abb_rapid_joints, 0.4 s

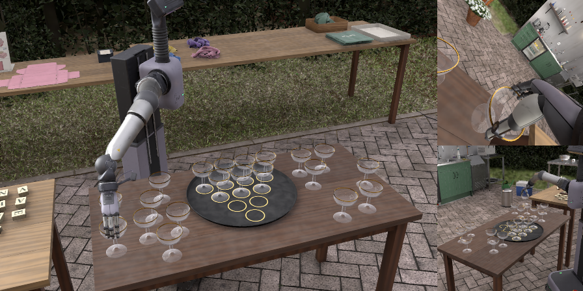R joints 115 53 -63 55 -98 38 120, 273 -747 167, 0 0 -100, 54 -84 0, 81, tips 13 -9 104, 18 85 105, 3 85 105, -11 83 102. Torso joints 773. Base. Camera 1033 -1608 1055, -36 80 -48, 92 40 -3
MoveAbsJ [115.2,53.3,-63.0,55.2,-97.7,38.3,119.7], vmax, fine, tool0;
g_MoveTo 80.6;
Set_thumb [13.3,-9.0,103.7];
Set_index [18.0,85.2,105.4];
Set_middle [3.0,85.3,105.0];
Set_ring [-10.7,83.3,101.9];
Set_torso [772.7];
Set_base [0.0,0.0,0.0];

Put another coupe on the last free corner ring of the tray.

MoveAbsJ [124.0,42.0,-73.9,65.1,-97.9,44.7,119.6], vmax, fine, tool0;
g_MoveTo 66.6;
Set_thumb [11.3,25.0,105.7];
Set_index [17.1,69.0,108.2];
Set_middle [4.0,71.1,104.3];
Set_ring [-9.8,77.1,102.6];
